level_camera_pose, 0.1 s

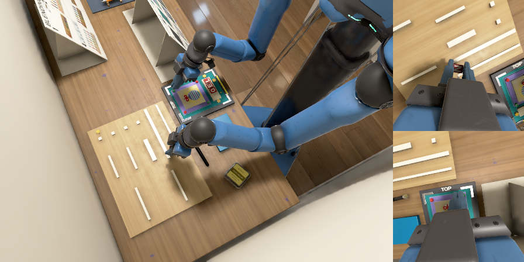R -18 946 584, -41 88 -22, -46 0 89, 2. L -27 954 333, -42 91 6, 16 0 99, 25. Base. Camera 1022, 6 92 39, 100 -6 0
R495736396459588478454500589002 L493739333458591506516500599025 B500500500

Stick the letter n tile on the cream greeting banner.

R495736396458588478454500589006 L500739343460591513531500595019
